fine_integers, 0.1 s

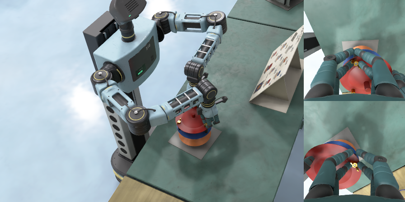R 499 -57 967, 3 4 -100, 84 -54 0, 4, tips 19 -9 131, 19 11 131, -19 15 132, -19 -13 132. L 390 22 967, 1 5 -100, 100 -9 0, 0, tips 18 6 130, 19 -7 130, -19 -9 131, -19 18 132. Base. Camera 1009 -953 2292, -46 49 -74, 81 57 -13
49912,-5698,96682,-27379,-14913,-701,434,1852,-941,13147,1857,1113,13120,-1857,1461,13185,-1857,-1304,13197,38982,2215,96693,-22941,-20945,-620,0,1846,623,13027,1857,-689,13013,-1857,-900,13076,-1857,1797,13174,0,0,0

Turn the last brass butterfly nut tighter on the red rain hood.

49925,-5730,96640,-27477,-14732,-697,54,1852,-531,13142,1857,613,13119,-1857,1390,13140,-1857,-1252,13118,38988,2242,96663,-22949,-20927,-629,0,1846,501,12931,1857,-309,12910,-1857,-500,12882,-1857,1034,12913,-2,5,-2
